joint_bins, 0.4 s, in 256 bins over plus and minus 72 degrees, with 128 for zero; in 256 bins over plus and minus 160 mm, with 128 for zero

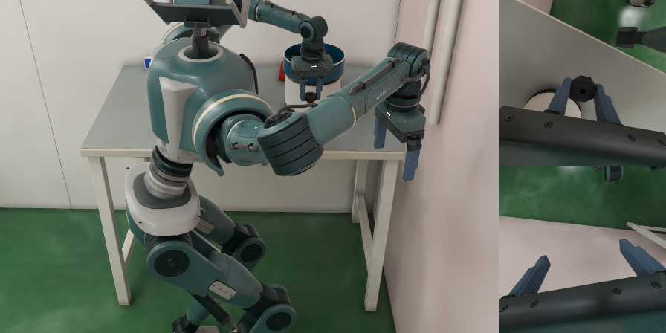R joints 3 117 17 113 123 -96 29, 331 -374 316, 0 0 -100, 0 100 0, 110. L joints 98 55 -94 119 95 -90 146, 392 209 152, 0 0 -100, -99 15 0, 36. Torso joints 297. Base. Camera -214 -1224 977, 23 79 -57, 96 -29 -2

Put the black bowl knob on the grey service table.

128 128 128 127 129 128 128 255 115 124 115 128 109 145 114 62 126 128 128 128
